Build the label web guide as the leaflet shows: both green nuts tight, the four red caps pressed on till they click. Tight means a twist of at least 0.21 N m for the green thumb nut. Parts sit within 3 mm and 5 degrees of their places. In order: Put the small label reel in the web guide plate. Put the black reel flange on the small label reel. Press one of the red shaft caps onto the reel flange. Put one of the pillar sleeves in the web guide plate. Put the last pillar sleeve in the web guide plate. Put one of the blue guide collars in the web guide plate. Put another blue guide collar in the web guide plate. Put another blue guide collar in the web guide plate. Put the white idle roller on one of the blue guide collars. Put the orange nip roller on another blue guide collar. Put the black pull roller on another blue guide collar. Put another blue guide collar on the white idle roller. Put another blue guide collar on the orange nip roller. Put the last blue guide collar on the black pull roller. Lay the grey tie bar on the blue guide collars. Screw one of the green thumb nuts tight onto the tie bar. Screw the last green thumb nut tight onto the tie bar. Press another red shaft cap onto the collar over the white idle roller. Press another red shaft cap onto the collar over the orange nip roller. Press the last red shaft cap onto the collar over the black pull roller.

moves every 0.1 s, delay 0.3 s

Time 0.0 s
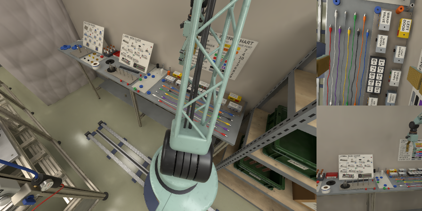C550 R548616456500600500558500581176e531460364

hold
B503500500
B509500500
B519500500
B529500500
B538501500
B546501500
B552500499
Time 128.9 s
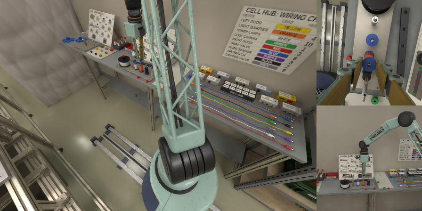C550 R459622470500600500557500582035e488470377

R500521500
R500519500
R500512500
R500505500
R500502500
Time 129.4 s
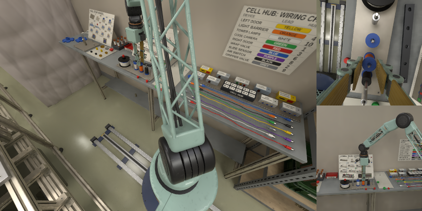C550 R459630469500600499557500582035e487474381

hold
hold
R500500500
hold
hold
hold
R500500500500500500517
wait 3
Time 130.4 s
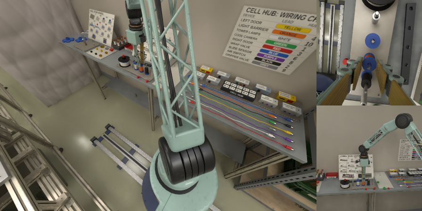C550 R459631470500600500557500582035e486474381

R500496500
R501487499
R504479496500499500500
R512479490500497500500
R522486483500495500500
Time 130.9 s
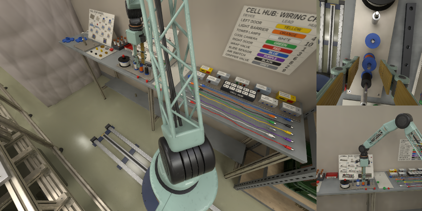C550 R459630470500600500557500582052e487473380

R532496476499492500500
R539503473499491500500
R545507474499490499500
R550507478499490499500
R553507484499490499500
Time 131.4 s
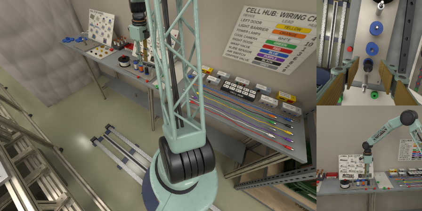C550 R468623463500600501551500586052e492466373

R555507490499490499500
R555507495499489499500
R556506499499489498500
R556506501499490498500
R556506501500490498500
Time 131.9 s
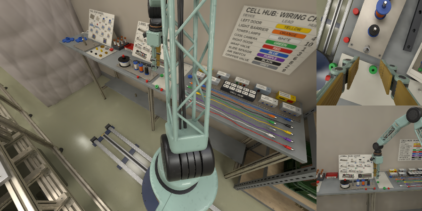C550 R497627453499600501532500595052e509461367

R557506501500489498500
R556506500500489498500
R557506501500490498500
R557507501500490498500
R556507501500490497500
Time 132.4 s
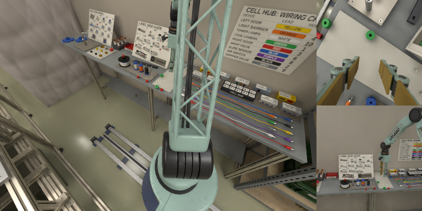C550 R526630453498600500513500599052e524463370

R551506500500490497500
R542504501500492498500
R529503501500495498500
R514502501
hold
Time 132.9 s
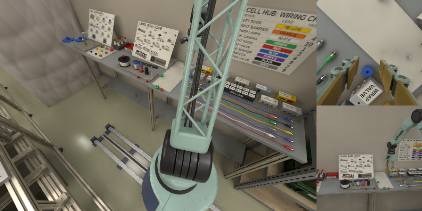C550 R554633453498600500494500600052e538466372

hold
hold
R500510500
R500520500
R500526500
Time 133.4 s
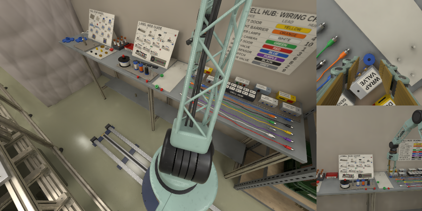C550 R560634453500600500491500600052e539466372

R500523500501500499500
R500518500
R500513500
hold
R500502500
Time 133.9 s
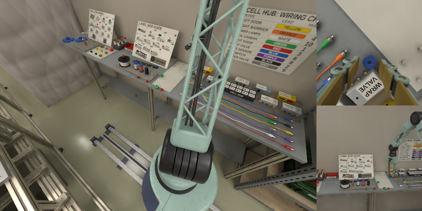C550 R560644453501600500491500600052e540471379

hold
hold
R500500500500500500472
R500500500
hold
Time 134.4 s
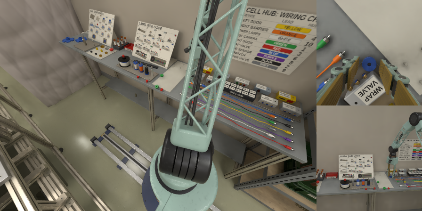C550 R560647453501600500491500600052e540471380

hold
hold
hold
R500498500
R500489500
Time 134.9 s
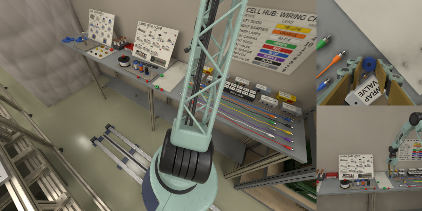C550 R560647453501600500491500600034e540471380

R499478500
R493470500500502500500
R485469501499504500500
R473476503499506500500
R462483505499508501500
R452487506499510501500
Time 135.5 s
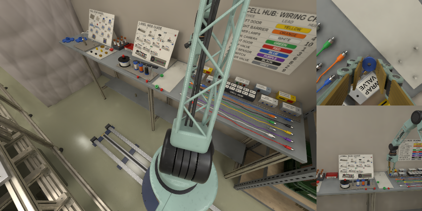C550 R558637453501600501493499600034e539467375

R447487505500512501500
R445486505500512501500
R445487505500512502500
R446487506500512502500
R446487506500512502500
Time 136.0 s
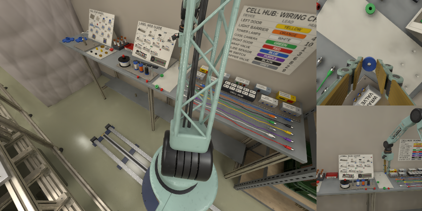C550 R535628455502600500511500599034e527463370

R445487505500512502500
R445487506500512502500
R445487505500512502500
R446487505500512503500
R447487506500512503500
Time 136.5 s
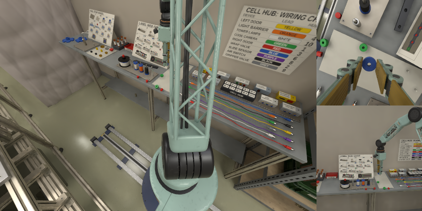C550 R507621458503600500533499594034e512461367

R449489506500511502500
R455496505500510502500
R465504504500508502500
R479514502
R490520501
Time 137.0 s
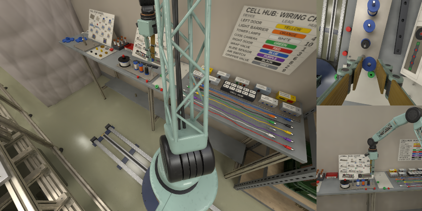C550 R479614461502600500552499585034e499462366

R498515500
R500505500
hold
hold
R500504500500501500500
